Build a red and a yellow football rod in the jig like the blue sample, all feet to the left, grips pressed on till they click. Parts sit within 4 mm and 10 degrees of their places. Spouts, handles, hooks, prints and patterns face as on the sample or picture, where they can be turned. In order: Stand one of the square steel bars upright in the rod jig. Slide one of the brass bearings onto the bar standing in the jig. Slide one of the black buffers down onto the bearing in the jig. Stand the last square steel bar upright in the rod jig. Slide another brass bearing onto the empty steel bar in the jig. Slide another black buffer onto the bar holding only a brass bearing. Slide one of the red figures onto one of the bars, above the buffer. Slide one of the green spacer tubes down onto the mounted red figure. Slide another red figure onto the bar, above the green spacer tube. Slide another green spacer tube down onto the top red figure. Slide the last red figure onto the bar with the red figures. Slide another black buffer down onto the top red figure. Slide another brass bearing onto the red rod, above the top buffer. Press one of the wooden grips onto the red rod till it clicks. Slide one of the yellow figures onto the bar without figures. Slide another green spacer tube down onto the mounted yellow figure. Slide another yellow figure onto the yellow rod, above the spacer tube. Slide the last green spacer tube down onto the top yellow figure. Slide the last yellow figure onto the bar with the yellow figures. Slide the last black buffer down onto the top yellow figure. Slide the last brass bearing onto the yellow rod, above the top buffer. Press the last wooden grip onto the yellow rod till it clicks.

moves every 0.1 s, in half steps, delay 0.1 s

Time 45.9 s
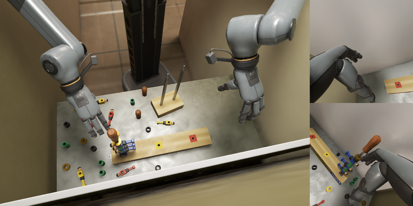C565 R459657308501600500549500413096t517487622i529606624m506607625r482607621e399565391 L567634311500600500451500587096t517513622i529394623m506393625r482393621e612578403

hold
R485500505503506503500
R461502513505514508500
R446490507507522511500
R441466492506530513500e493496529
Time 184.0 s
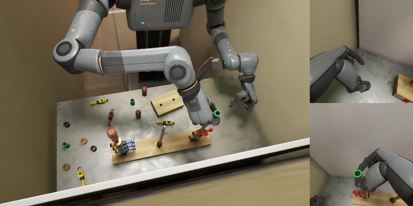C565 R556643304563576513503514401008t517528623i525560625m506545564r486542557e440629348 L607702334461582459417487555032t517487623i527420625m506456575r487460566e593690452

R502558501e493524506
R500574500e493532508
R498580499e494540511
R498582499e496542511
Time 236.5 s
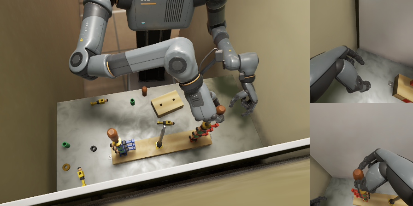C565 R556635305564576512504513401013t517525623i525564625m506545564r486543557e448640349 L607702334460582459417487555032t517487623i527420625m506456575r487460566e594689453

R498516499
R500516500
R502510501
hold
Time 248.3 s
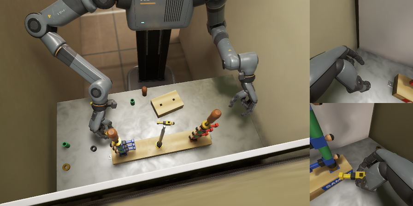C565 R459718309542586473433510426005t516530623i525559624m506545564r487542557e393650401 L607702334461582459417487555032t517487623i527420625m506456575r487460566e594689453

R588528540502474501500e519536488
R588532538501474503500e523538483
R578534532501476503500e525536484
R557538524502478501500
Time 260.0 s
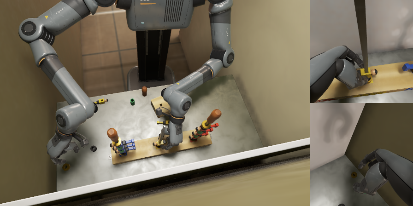C565 R425695280510599489416503445026t517517623i526575625m506543574r487540567e399639381 L519714298455589490460489591010t517473624i525437625m506455563r486457557e590682393

L521480508500502500500t500511500i501486500m500500506r500501505
L528468521500510500500t500508500m500500506r500501505
L526456538501520498500m500500506r500501505
L503454559501526498500r500501504
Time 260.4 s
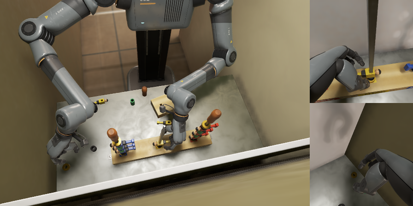C565 R425695280510599489416503445026t517517623i526575625m506543574r487540567e399639381 L523710300454589491463490592028t517484624i526424625m506455569r487459562e594681395

L476458574501526498500m500501503r500501503e530494516
L454472581501524496500m500500502e517500513
L443486581501524496500m500500501r500500501e504506512
L440504580501524498500e495510513
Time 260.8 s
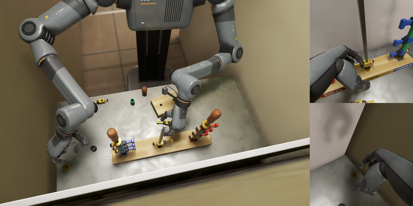C565 R425695280510599489416503445026t517517623i526575625m506543574r487540567e399639381 L519701315455589500480490597030t517485624i526422625m506456574r487460566e601680399

L439520577499524497500e492512514
L438532573499524497500
L440540569501524498500
L438542568501524498500
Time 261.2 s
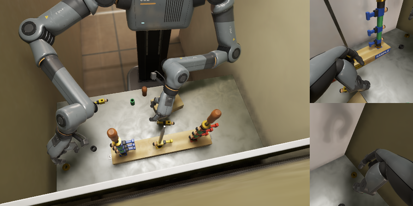C565 R425695280510599489416503445026t517517623i526575625m506543574r487540567e399639381 L506705331458590507497491600030t517485624i526422625m506456575r487460567e599683402

L438540568501526498500
L438542566499528497500
L442544563501528498500e483506500
L452544548500524500500e489502496
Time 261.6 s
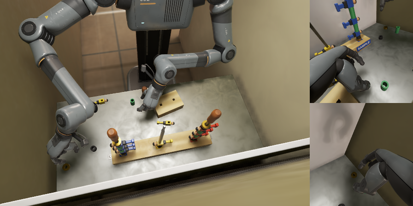C565 R425695280510599489416503445026t517517623i526575625m506543574r487540567e399639381 L492714346462591515516491598030t517485624i526422625m506456575r487460567e595686404

L467542530500520500500
L484526513500512500500
hold
L500500500
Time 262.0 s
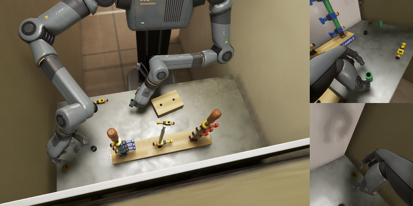C565 R425695280510599489416503445026t517517623i526575625m506543574r487540567e399639381 L485722354465591520530491595030t517485624i526422625m506456575r487460567e593686403

hold
L500504500t500497500i500502500
L495516502t500495500i499505500
L492528505t500495500
L491532507t500495500i499504500
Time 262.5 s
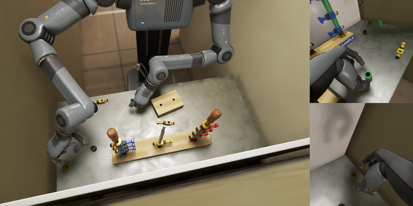C565 R425695280510599489416503445026t517517623i526575625m506543574r487540567e399639381 L484723354465591520530491595027t517483624i526424625m506456575r487460567e593686403

L493530506t500496500i499504500
L495522502t500496500i499504500
L500516500t500496500i499504500
L500510500t500496500i500504500
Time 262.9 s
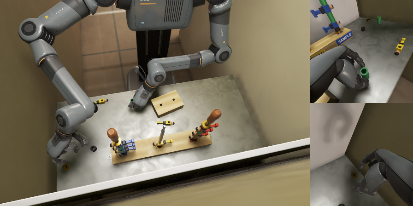C565 R425695280510599489416503445026t517517623i526575625m506543574r487540567e399639381 L483729355465591520531491595019t517478624i526430625m506456575r487460567e591688405

Lt500496500i500504500
L500500500t500495500i500504500
Li500504500
Lt500496500i500504500
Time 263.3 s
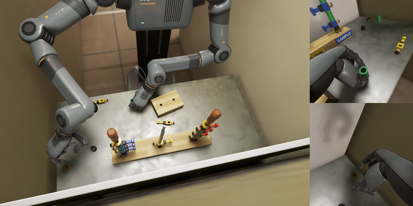C565 R425695280510599489416503445026t517517623i526575625m506543574r487540567e399639381 L483731355465591520530491595012t517474624i525434625m506456575r487460567e591688406

Lt500495500i500504500
Lt501496499i500503499
L500496500t501491497i499508497m500500498r500500498
L500490500t502486496i499514495m500500497r500500497
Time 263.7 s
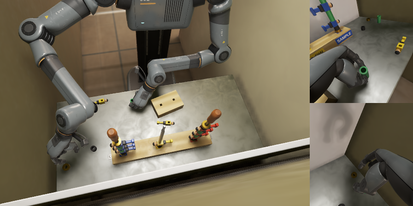C565 R425695280510599489416503445026t517517623i526575625m506543574r487540567e399639381 L483731355465591520530491595008t516471624i525436625m506456575r487460567e591688406

L500476500t502486496i499514495
L503464499t503486496i499515495m500500497r500500497
L510450491500494500500t503486496m500500497r500500497
L519440479500488500500m500500497e508492486
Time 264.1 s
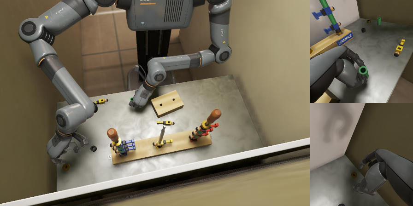C565 R425695280510599489416503445026t517517623i526575625m506543574r487540567e399639381 L483726355464591520530491595006t515469623i525438624m506456572r487460564e591687405

L529432464500488500500m500500497r500500497
L539428455500490500500
L545426449500490500500t504485496m500500497r500500497
L548426446501492498500
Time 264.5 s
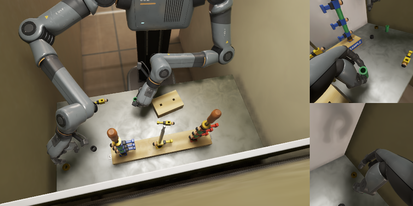C565 R425695280510599489416503445026t517517623i526575625m506543574r487540567e399639381 L489712348463591517522491597006t515469623i525438624m506456568r487460560e594685401

L548426446499492497500m500500497r500499498
L550428448498492499500
L551428449500490500500e521472474
L553428450500488500500t505486496m500499498r500499499e519470473
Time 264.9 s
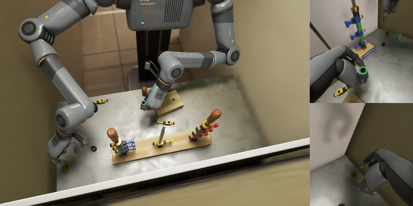C565 R425695280510599489416503445026t517517623i526575625m506543574r487540567e399639381 L499696336462591514516492598006t515469623i525438625m506456565r487459558e598680396

L554428454500486500500e516472474
L553428456500484500500
L551424455500484500500
L547422454500484500500
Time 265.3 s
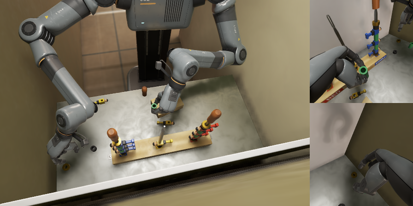C565 R425695280510599489416503445026t517517623i526575625m506543574r487540567e399639381 L511681326461591510506491599007t516469623i525438625m506455563r487458557e601674390

L543422450500486500500
L538422446501488498500
L533422442501490498500
L527422440498492499500
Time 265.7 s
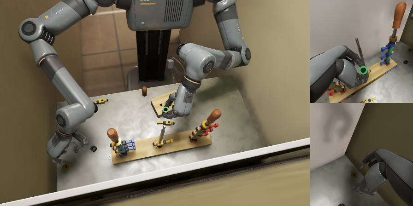C565 R425695280510599489416503445026t517517623i526575625m506543574r487540567e399639381 L521664315460591507496491599007t516469623i525438625m506455563r487458557e601667382

L522422438498494499500
L515424437500496500500
L504438446500494500500
L494454459498494499500
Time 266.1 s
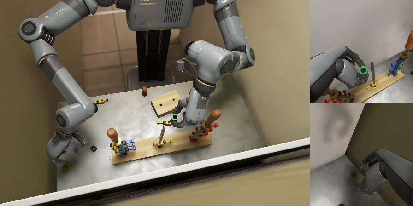C565 R425695280510599489416503445026t517517623i526575625m506543574r487540567e399639381 L526647301460591505491490599007t516469623i525438625m506455563r487458557e598656372

L495474479
hold
hold
hold
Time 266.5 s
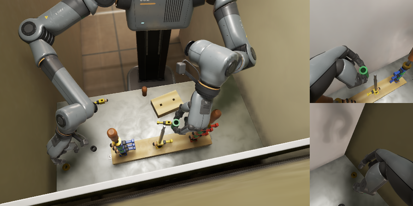C565 R425695280510599489416503445026t517517623i526575625m506543574r487540567e399639381 L525641296460592504488491599007t516469623i525438625m506455563r487458557e595651368

hold
L473502503
L450502507
L456504504
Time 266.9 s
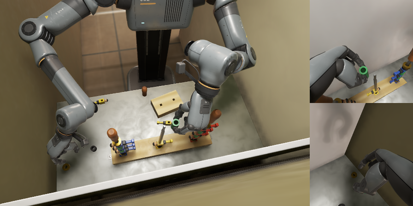C565 R425695280510599489416503445026t517517623i526575625m506543574r487540567e399639381 L523641296460592503488491599007t516469623i525438625m506455563r487458557e594651367

L478506502
L493512502
L499518502
L502528501
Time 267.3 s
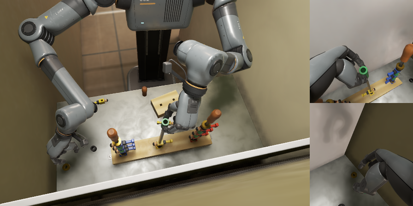C565 R425695280510599489416503445026t517517623i526575625m506543574r487540567e399639381 L517643297460592503488491599007t516469623i525438625m506455563r487458557e590651366

L500538500
L500558500e514524518
L500576500
L502590501
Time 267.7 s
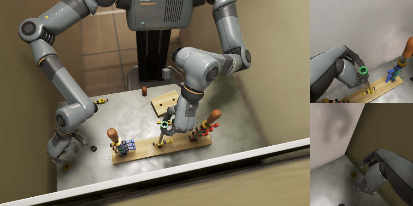C565 R425695280510599489416503445026t517517623i526575625m506543574r487540567e399639381 L516652297460592503488491599007t516469623i525438625m506455563r487458557e592655369

L500598500
L500600500
L500600500
L500600500
